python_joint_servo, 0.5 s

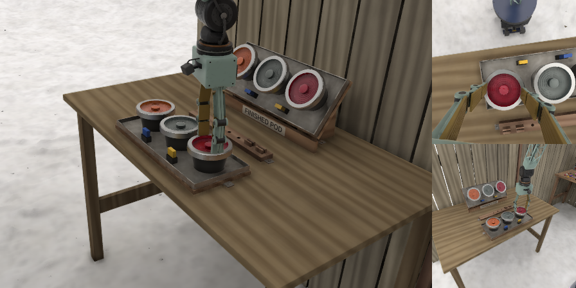R joints 17 53 101 0 26 -1, 786 -229 106, 0 0 -100, 27 96 0, 101. Torso joints 259. Base. Camera 106 -1147 679, 54 70 -46, 81 -59 5
arm.servo_j([0.294, 0.917, 1.770, 0.001, 0.456, -0.018])
arm.gripper.move(0.101)
torso.move(0.259)
base.move(0.000, 0.000, 0.000)

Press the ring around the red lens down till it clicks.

arm.servo_j([0.295, 0.941, 1.764, 0.001, 0.437, -0.019])
arm.gripper.move(0.098)
